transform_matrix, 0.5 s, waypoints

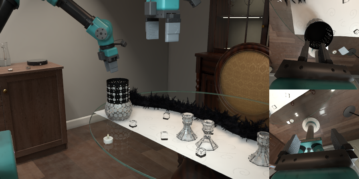R 567 -202 436, 0 0 -100, 0 -100 0, 94. L 619 320 250, 20 3 -98, 11 -99 0, 30. Camera 146 -883 495, 43 87 -26, 90 -44 -1
right matrix: 1.000 0.000 0.000 0.567 0.000 -1.000 0.000 -0.202 0.000 0.000 -1.000 0.436; gripper: 0.094
left matrix: 0.974 0.110 0.199 0.619 0.107 -0.994 0.026 0.320 0.201 -0.004 -0.980 0.250; gripper: 0.030

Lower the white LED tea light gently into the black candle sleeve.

left matrix: 0.980 0.084 0.179 0.548 0.081 -0.996 0.021 0.164 0.180 -0.006 -0.984 0.236
